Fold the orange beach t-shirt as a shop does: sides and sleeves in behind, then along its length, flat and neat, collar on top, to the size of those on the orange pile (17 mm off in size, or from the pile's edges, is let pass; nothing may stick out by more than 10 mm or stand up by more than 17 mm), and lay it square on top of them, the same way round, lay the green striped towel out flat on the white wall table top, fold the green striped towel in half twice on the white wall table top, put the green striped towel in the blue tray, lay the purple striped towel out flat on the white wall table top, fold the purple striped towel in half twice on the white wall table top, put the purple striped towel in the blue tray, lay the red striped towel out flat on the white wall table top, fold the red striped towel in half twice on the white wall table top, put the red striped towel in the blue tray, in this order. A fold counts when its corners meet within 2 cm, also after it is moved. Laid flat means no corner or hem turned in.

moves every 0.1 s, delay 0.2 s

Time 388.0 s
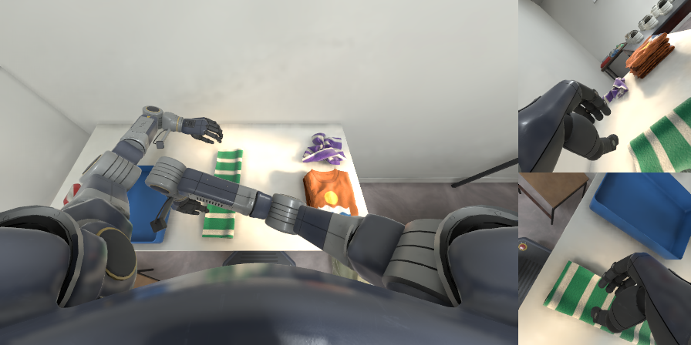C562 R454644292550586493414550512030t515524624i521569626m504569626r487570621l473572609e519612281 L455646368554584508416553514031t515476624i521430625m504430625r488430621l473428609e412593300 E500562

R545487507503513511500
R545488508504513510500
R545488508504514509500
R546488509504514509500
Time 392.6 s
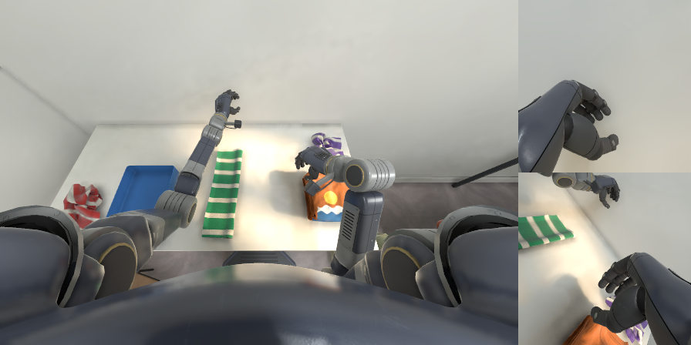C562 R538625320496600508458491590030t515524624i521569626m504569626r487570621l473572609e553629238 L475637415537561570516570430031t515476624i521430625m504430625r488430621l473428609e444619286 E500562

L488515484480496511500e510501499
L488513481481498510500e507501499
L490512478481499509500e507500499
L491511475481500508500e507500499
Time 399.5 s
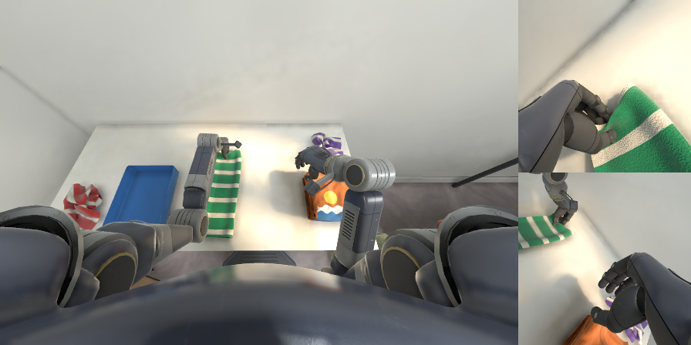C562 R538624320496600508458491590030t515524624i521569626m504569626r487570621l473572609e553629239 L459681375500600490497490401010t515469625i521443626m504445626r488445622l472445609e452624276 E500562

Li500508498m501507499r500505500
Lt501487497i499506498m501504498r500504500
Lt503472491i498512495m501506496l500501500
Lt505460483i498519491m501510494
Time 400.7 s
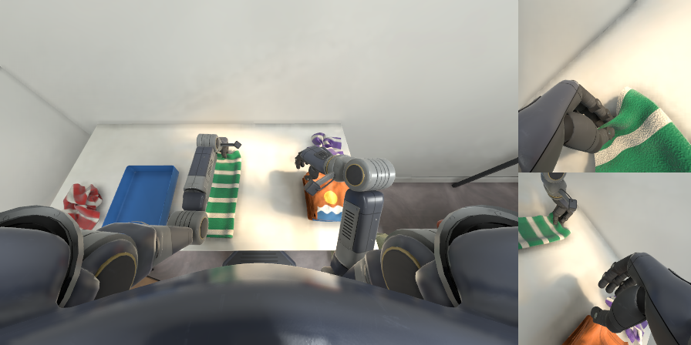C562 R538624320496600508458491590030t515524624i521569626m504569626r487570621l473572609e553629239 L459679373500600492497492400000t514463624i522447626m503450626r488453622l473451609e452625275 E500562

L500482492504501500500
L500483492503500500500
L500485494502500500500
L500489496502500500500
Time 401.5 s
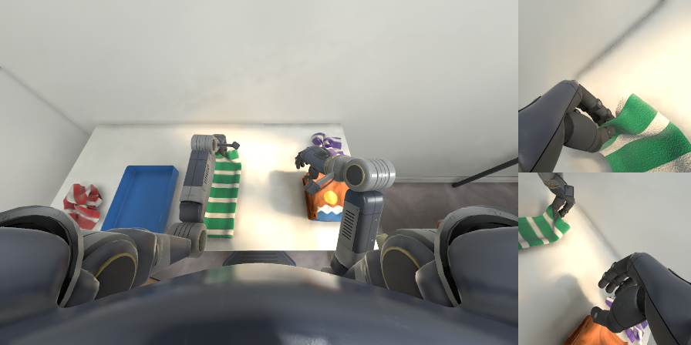C562 R538624320496600508458491590030t515524624i521569626m504569626r487570621l473572609e553629239 L459668369500600500497500400000t515463624i523447626m506449626r488453622l473451609e451627267 E500562

L499495496501500500500
L499490493502500500500
L499486490502500500500
L500483487502500500500
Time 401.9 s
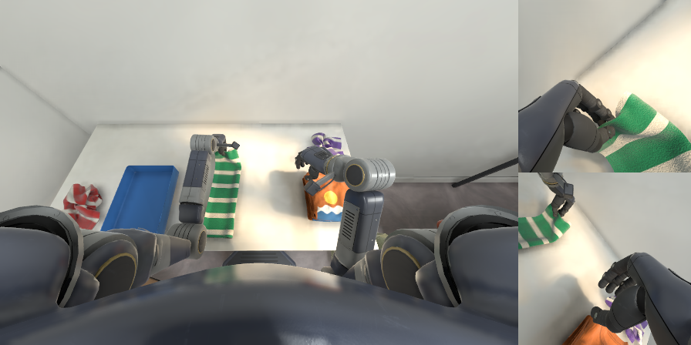C562 R538624320496600508458491590030t515524624i521569626m504569626r487570621l473572609e553629239 L459667369500600501497501400000t515463624i523447626m506449626r488453622l473451609e451627266 E500562

L500482483503500500500
L499481480504500499500
L498482478504500499500
L498484477504500500500
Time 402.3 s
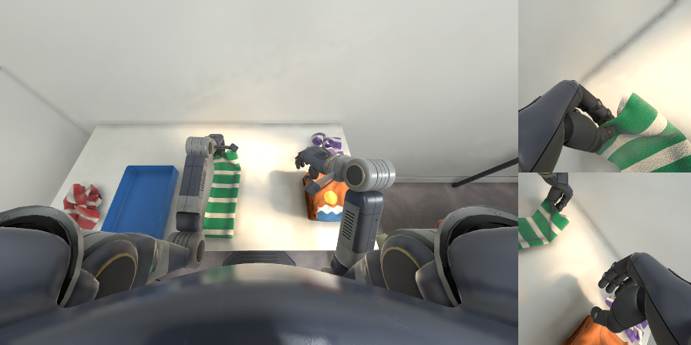C562 R538624320496600508458491590030t515524624i521569626m504569626r487570621l473572609e553629239 L459660363500600505497505400000t515463624i523447626m506449626r488453622l473451609e450629260 E500562

L499486476504501500500
L499488475505502500500t505464481
L498490473505501500500
L498493472505501500500
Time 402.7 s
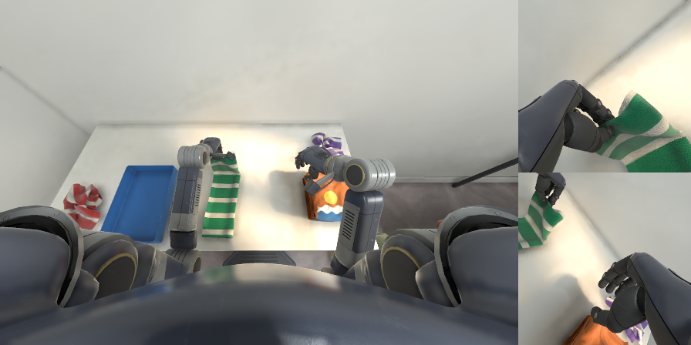C562 R538624320496600508458491590030t515524624i521569626m504569626r487570621l473572609e554629239 L458653353501599512496512401000t515462624i523447626m506449626r488453622l473451609e449630250 E500562

L498496472505501499500
L498498472505500499500
L498499472505500500500
L498499472505500500500
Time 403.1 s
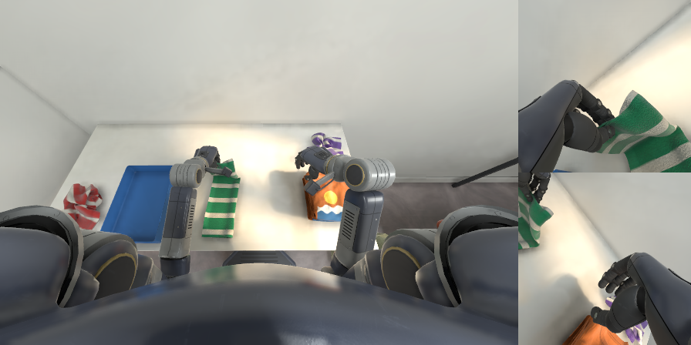C562 R538624320496600508458491590030t515524624i521569626m504569626r487570621l473572609e554629239 L457650342501598520495520402000t515462624i523447627m506449627r488453622l473451609e447628234 E500562

L498500472505500500500
L498500471506500500500
L498502471506500499500
L498504472505500499500
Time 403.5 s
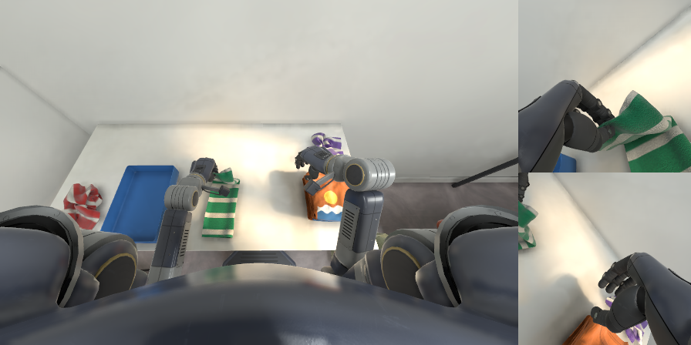C562 R538624320496600508458491590030t515524624i521569626m504569626r487570621l473572609e554629239 L456650330501596527495527404000t515462624i523447627m506449627r488453622l473451609e446623217 E500562

L498506473505500500500
L498508473505501500500
L498511473505501500500
L498512474505501499500
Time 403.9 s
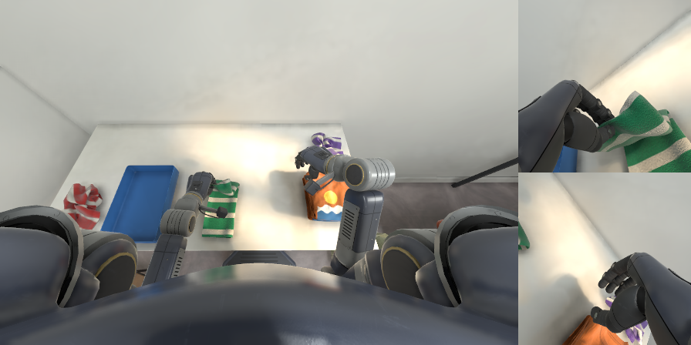C562 R538624320496600508458491590030t515524624i521569626m504569626r487570621l473572609e554629239 L456652318502594535495535407000t515462624i523447627m506449627r488453622l473451609e444612201 E500562

L498512475505501499500
L498512475505500500500
L498513475504500500500
L499514476504500500500i496525488
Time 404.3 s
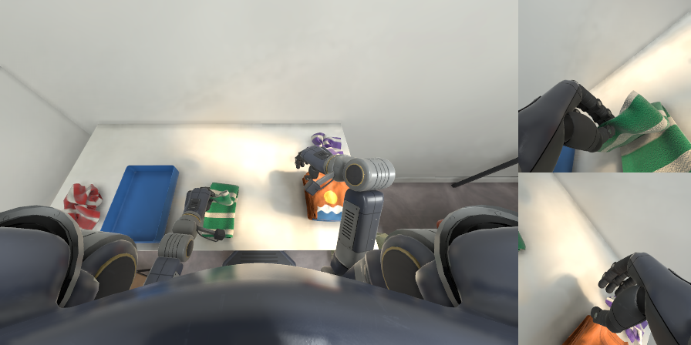C562 R538624320496600508458491590030t515524624i521569626m504569626r487570621l473572609e554629239 L455657308503591542494542410000t515462624i523446627m506449627r488453622l473451609e442601190 E500562

L499515477504500499500
L499516478504500499500
L499515480503500500500
L499514482503500500500
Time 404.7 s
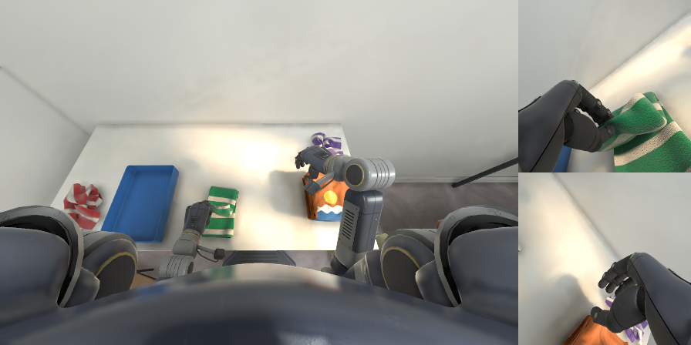C562 R538624320496600508458491590030t515524624i521569626m504569626r487570621l473572609e553629239 L454663298503588548494548412000t515462624i522446627m506449627r488453622l473451609e443593184 E500562

L499511486
L499508490
L499505495
L500502498501500500500
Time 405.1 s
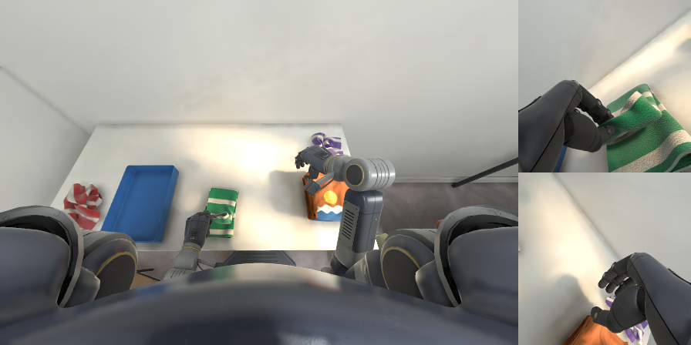C562 R538624320496600508458491590030t515524624i521569626m504569626r487570621l473572609e554629239 L454668291503586551494551414000t515462624i522446627m506449627r488453622l473451609e443591183 E500562

hold
hold
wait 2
L500500501
hold
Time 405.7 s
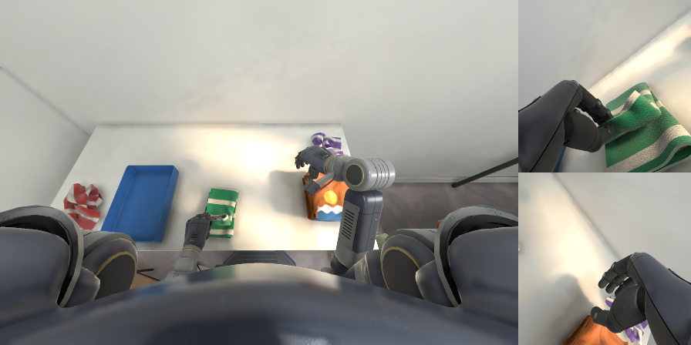C562 R538624320496600508458491590030t515524624i521569626m504569626r487570621l473572609e554629239 L454669290503586552494552415000t515462624i522446627m506449627r488453622l473451609e443590183 E500562

hold
L500500500
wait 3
L500501498
L499503496501500500500
L499505493502500500500
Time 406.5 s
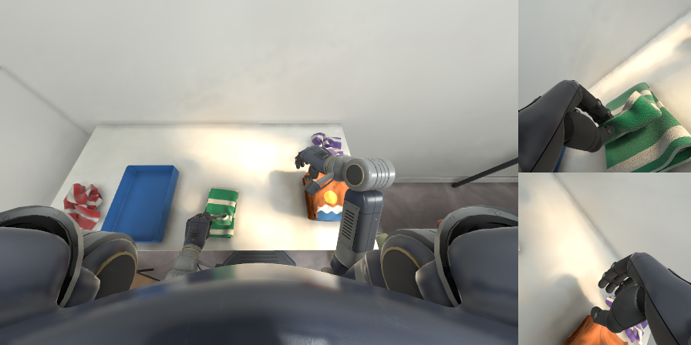C562 R538624320496600508458491590030t515524624i521569626m504569626r487570621l473572609e554629239 L454670290503586552494552415000t515462624i522446627m506449627r488453622l473451609e443591183 E500562

L498506492503500500500
L498507491503500500500
L498507490503500499500
L498507490503500499500
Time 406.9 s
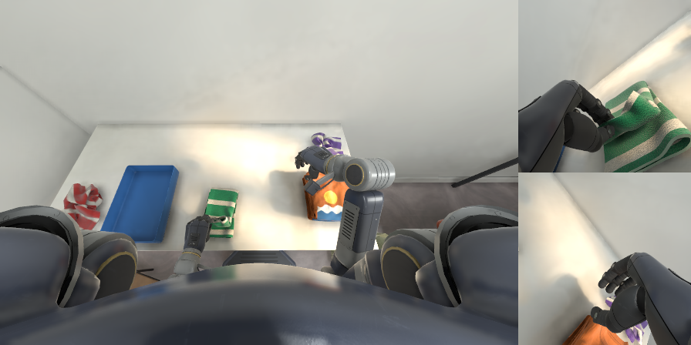C562 R538624320496600508458491590030t515524624i521569626m504569626r487570621l473572609e554629239 L453671288503584554494554416000t515462624i522446627m506449627r488453622l473451609e443591183 E500562

L499506491503500500500
L499505493
L500504495501501500500
hold
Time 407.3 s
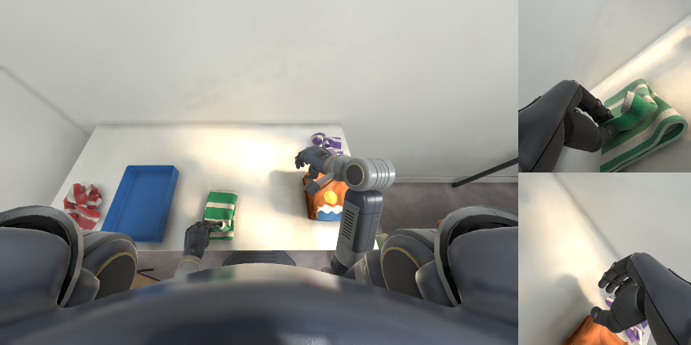C562 R538624320496600508458491590030t515524624i521569626m504569626r487570621l473572609e554629239 L452674284504582558495558418000t515462624i522446627m506449627r488453622l473451609e443591183 E500562

L500500500501500500500
hold
hold
L500500499t505466482
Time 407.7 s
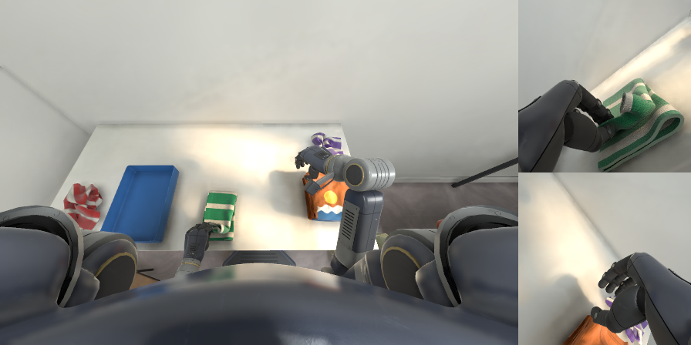C562 R538624320496600508458491590030t515524624i521569626m504569626r487570621l473572609e554629239 L452675283504581559494559419000t515462624i522446627m506449627r488453622l473451609e443591183 E500562

L500499498t503476489i498515493m498506495r499494501l498494501
L500498498t501499498i499496498m498490498r499483502l498486501
L500498498t500516501i499485500m499481499r500481500l499479501
L500497497t500519501i499483499r500483499l501484500
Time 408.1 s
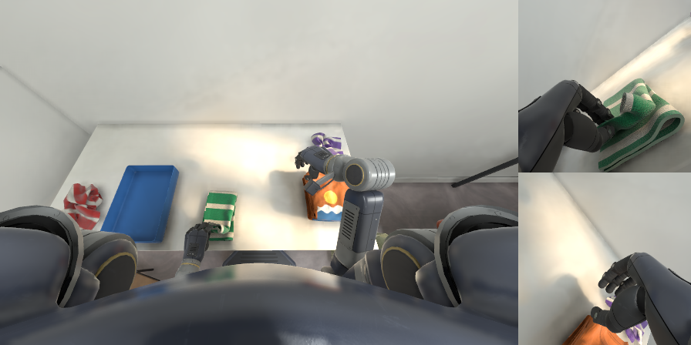C562 R538624320496600508458491590030t515524624i521569626m504569626r487570621l473572609e554629239 L452675283504581559494559419000t515461623i522445627m504447626r487449622l471447610e443591183 E500562

L500496497t500517501i499485499m500488500r501490498
L500496497t500506500i500494499r501494499l501494499
L500495498i500499500m500498500l501496499
L500493498
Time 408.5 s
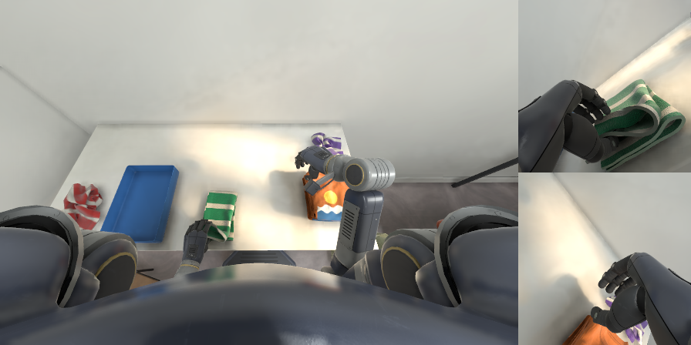C562 R538624320496600508458491590030t515524624i521569626m504569626r487570621l473572609e554629239 L452674282504581559494559419036t515479624i521427625m504429625r487429621l472429610e443590182 E500562

L500492499
L500489499
L500488500
L500492500
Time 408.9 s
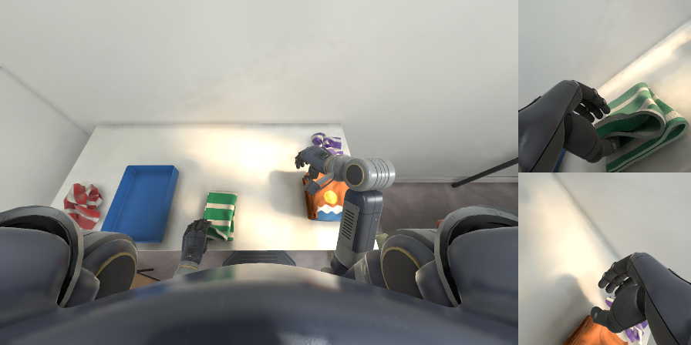C562 R538624320496600508458491590030t515524624i521569626m504569626r487570621l473572609e554629239 L452671281504581559494559419037t515479624i521428625m504428625r488427621l473425609e443587181 E500562

hold
hold
hold
Le495499500
Le484499502
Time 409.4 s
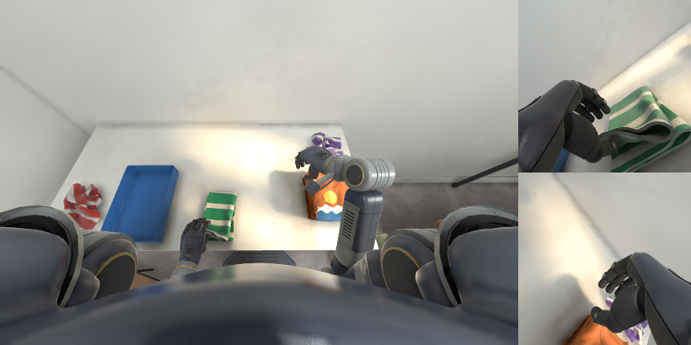C562 R538624320496600508458491590030t515524624i521569626m504569626r487570621l473572609e554629239 L452668281504581559494559419037t515479624i521428625m504428625r488427621l473425609e443585180 E500562

Le476499503
Le474500505
L500499500e473500506
Le473501508
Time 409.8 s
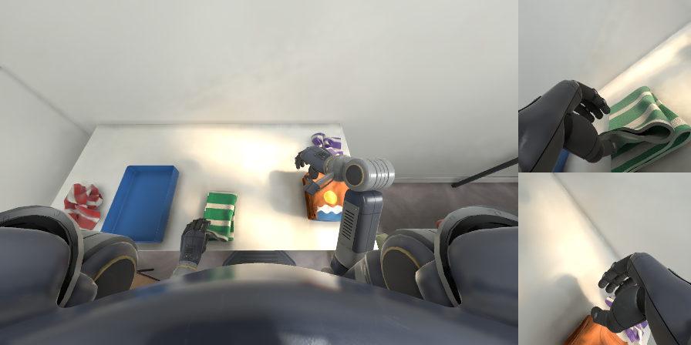C562 R538625320496600508458491590030t515524624i521569626m504569626r487570621l473572609e553629239 L452668281504581559494559419037t515479624i521428625m504428625r488427621l473425609e436585181 E500562

Le473501509
Le473501511
Le472501513
Le472503516
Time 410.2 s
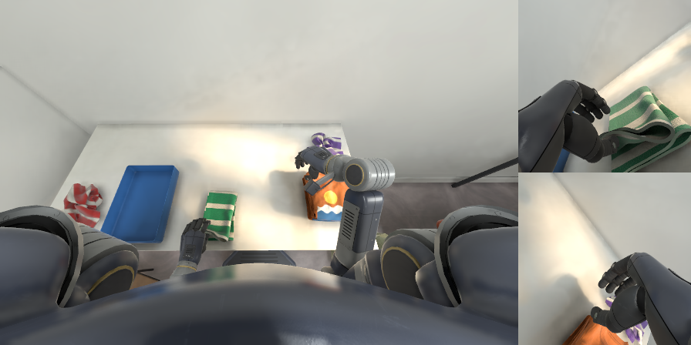C562 R538624320496600508458491590030t515524624i521569626m504569626r487570621l473572609e554629239 L452668281504581559494559419037t515479624i521428625m504428625r488427621l473425609e425585184 E500562

Le472503518
Le472504520
Le472504523
Le474505525
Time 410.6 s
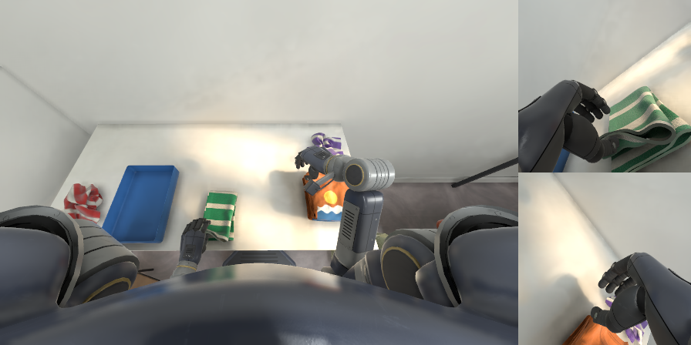C562 R538625320496600508458491590030t515524624i521569626m504569626r487570621l473572609e554629239 L452668281504581559494559419037t515479624i521428625m504428625r488427621l473425609e412586191 E500562

Le474505528
Le475507532
Le477507533
Le480507535
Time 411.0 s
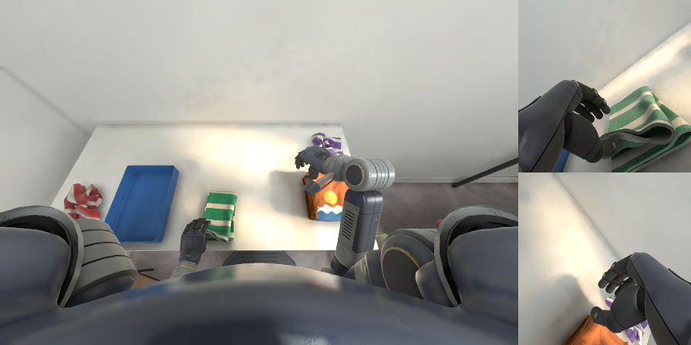C562 R538624320496600508458491590030t515524624i521569626m504569626r487570621l473572609e554629239 L452668281504581559494559419037t515479624i521428625m504428625r488427621l473425609e400588202 E500562

Le483508537
Le486509539
Le488509541
Le492510542
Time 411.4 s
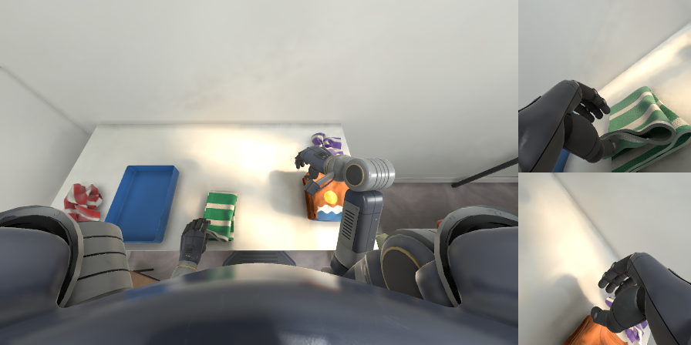C562 R538624320496600508458491590030t515524624i521569626m504569626r487570621l473572609e554629239 L452668281504581559494559419037t515479624i521428625m504428625r488427621l473425609e391591217 E500562

Lt500502500i500498500m500498500r500498500l500498500e495510541
L501501499499500500500t500507500i500493500m500493500r500493500l500493500e498506529
L501501497497500500500e499501512
L501501495495500501500e498498502
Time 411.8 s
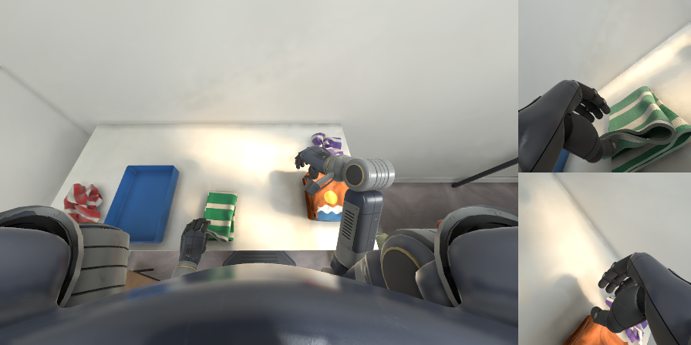C562 R538624320496600508458491590030t515524624i521569626m504569626r487570621l473572609e554629239 L452668281504581559494559419037t515480624i521427625m504427625r488427621l473425609e387595236 E500562

L501502494494500501500e497496500
L501502494492500501500e496494500
L500502494491500501500e496493500
L500501494491500500500e495492501
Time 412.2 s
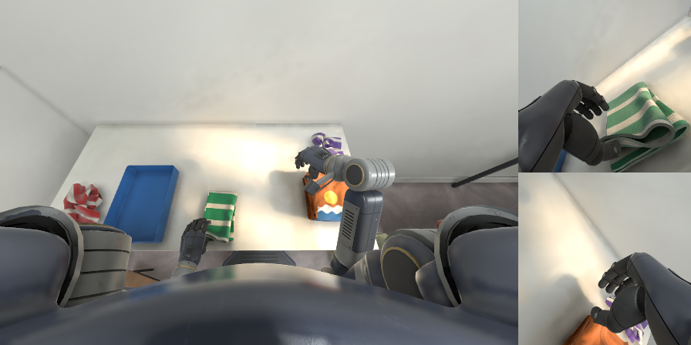C562 R538624320496600508458491590030t515524624i521569626m504569626r487570621l473572609e554629239 L452669279504585553494553416050t515486624i521421625m504421625r488421621l472419609e386595239 E500562

L501500494491500500500e496493502
L501500494491500501500
L500500495492500501500
L500500496494500501500
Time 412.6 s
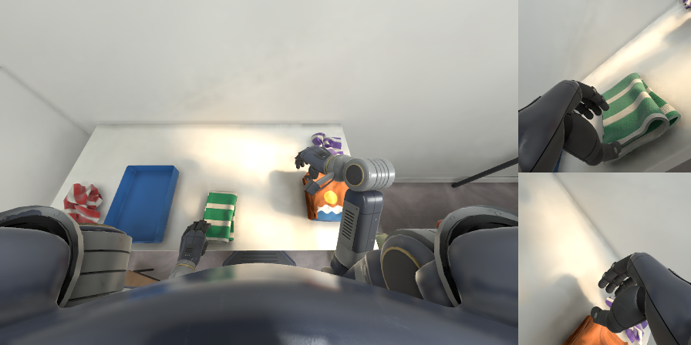C562 R538624320496600508458491590030t515524624i521569626m504569626r487570621l473572609e554629239 L452670276503591541494541409050t515486624i521421625m504421625r488421621l472418609e384592239 E500562

L501500497496500500500
L501500498497500500500
hold
hold
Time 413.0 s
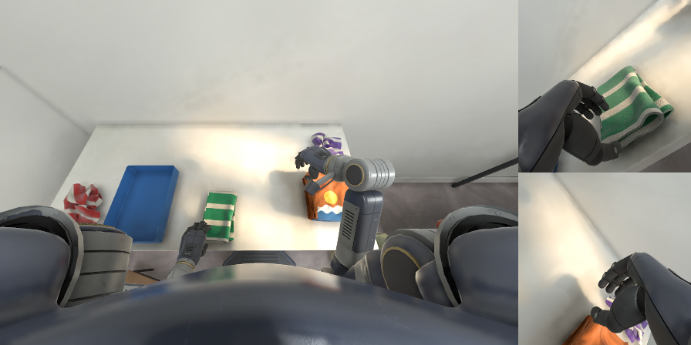C562 R538624320496600508458491590030t515524624i521569626m504569626r487570621l473572609e554629239 L452670274502595532493532405050t515486624i521421625m504421625r488421621l472418609e383589239 E500562

L500495503t500498500i500502500m500502500r500501500l500501500
L499491506t500496500m500501500r500505500l500505500
L498487510t501484498i500508499m500504499
L498484513t500497500i500501500m500501500e494489507
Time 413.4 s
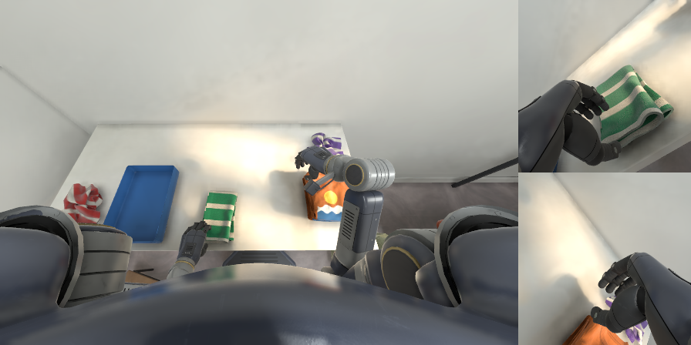C562 R538624320496600508458491590030t515524624i521569626m504569626r487570621l473572609e554629239 L452669275502595531493531405050t515486624i521421625m504421625r488421621l472419609e383589240 E500562

L498482514499500500500t501486498i500508499m500506499e493487508
L498482514t500505501i500500501m500502500e494487506
L499485511e495489505
L499490508
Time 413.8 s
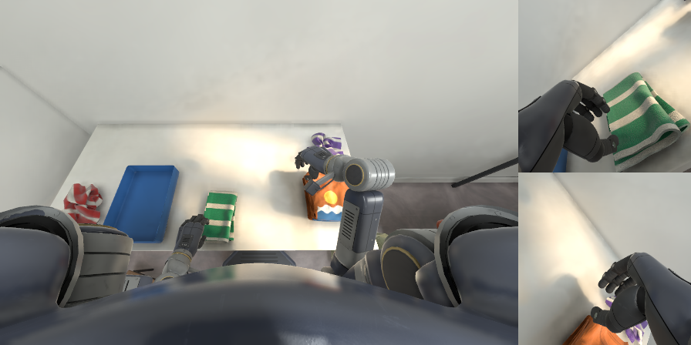C562 R538624320496600508458491590030t515524624i521569626m504569626r487570621l473572609e554629239 L451663280502595530493530405035t515476623i521427625m504425625r488425621l472423609e380584242 E500562

L500494503500500500500i500499500
L501498500
hold
hold
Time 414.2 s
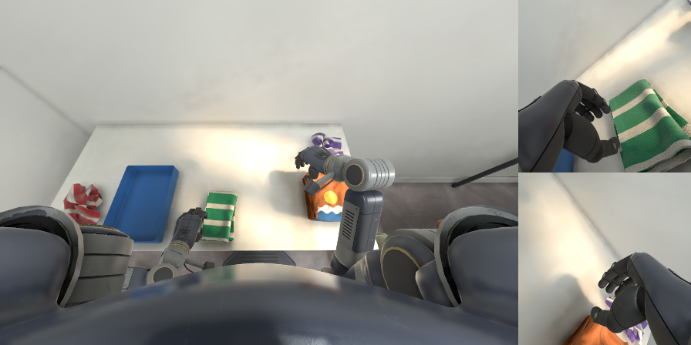C562 R538624320496600508458491590030t515524624i521569626m504569626r487570621l473572609e554629239 L450658284502596529493529405039t515481624i521426626m504426625r488425621l472423609e378580243 E500562

hold
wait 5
L503499500501501499500
L509499501501502498500e502503495
L515498503502503496500e503506490
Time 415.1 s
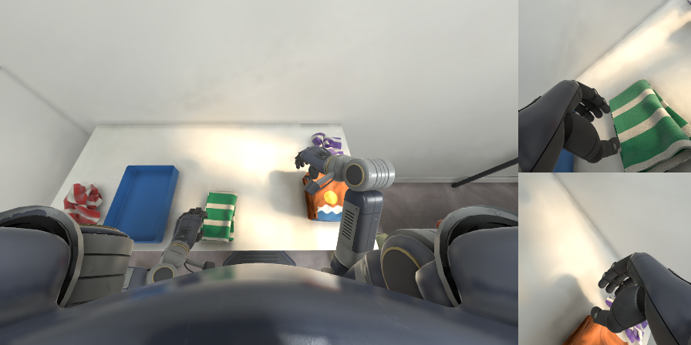C562 R538624320496600508458491590030t515524624i521569626m504569626r487570621l473572609e554629239 L451658284502596529493529405040t515481624i521426626m504426625r488425621l472423609e379580243 E500562

L520497505503504495500e504508488
L525496507504506494500e506510487
L529493510506507493500e507512485
L532491511507509492500e509513482
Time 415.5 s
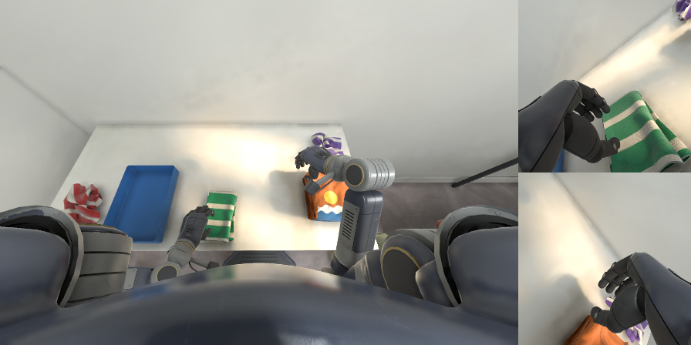C562 R538625320496600508458491590030t515524624i521569626m504569626r487570621l473572609e554629239 L458658286510594532490533406040t515481624i521426626m504426625r488425621l472423609e380583240 E500562

L535490512508511492500e511515480
L535489513509512494500e514516479
L535487514510512495500e517518479
L535487516511513496500e520519478
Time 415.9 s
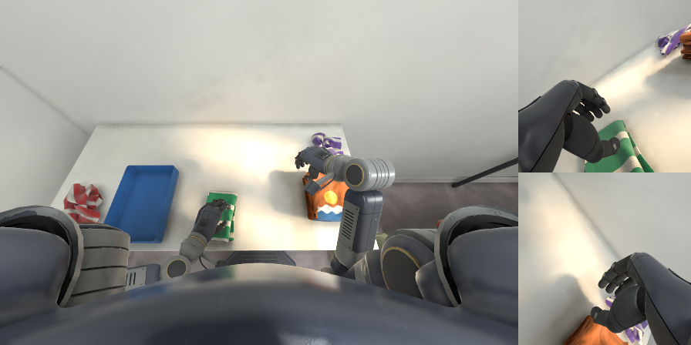C562 R538624320496600508458491590030t515524624i521569626m504569626r487570621l473572609e554629239 L473653292526588539481545413040t515481624i521426626m504426625r488425621l472423609e384589232 E500562

L533488516511514499500e523521478
L529491516511515502500e525521480
L525494517510514504500e528522482
L522498517509513506500e531522484
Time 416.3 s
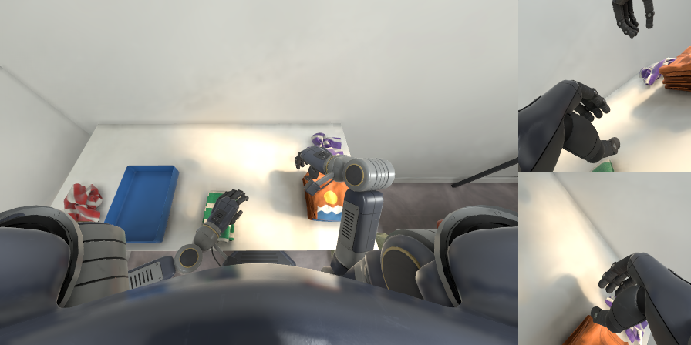C562 R538625320496600508458491590030t515524624i521569626m504569626r487570621l473572609e554629239 L488648299537580547466558426040t515481624i521426626m504426625r488425621l472423609e393597223 E500562

L519501517507513508500e534522487
L515505516503512508500e535522492
L512508515499511508500e536523496
L509510515495509508500e537522501
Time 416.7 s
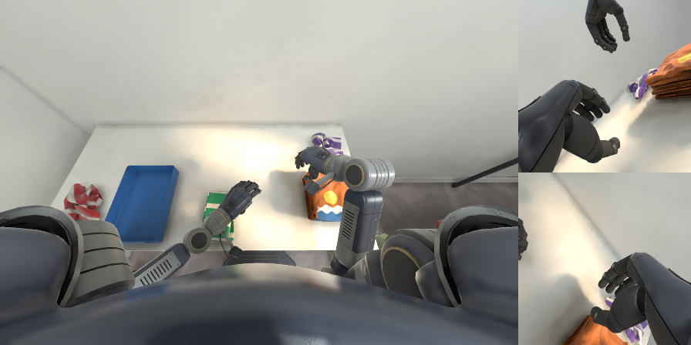C562 R538625320496600508458491590030t515524624i521569626m504569626r487570621l473572609e554629239 L497648307538579548446561442040t515481624i521426626m504426625r488425621l472423609e407607215 E500562

L505511515492506508500e538521505
L502510515489503508500
L498509516486500507500
L492507517484497507500e533517520
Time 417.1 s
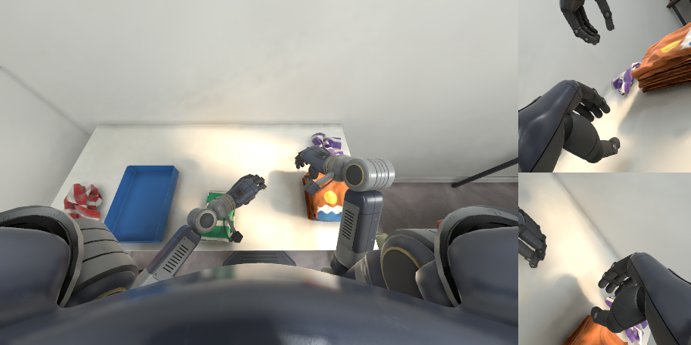C562 R538625320496600508458491590030t515524624i521569626m504569626r487570621l473572609e554629239 L500653314533587537433549444040t515481624i521426626m504426625r488425621l472423609e423617215 E500562

L485505517483494508500e532515522
L478503518482490508500e527513525
L473501517483487509500e522511527
L468498516484484509500e518509528
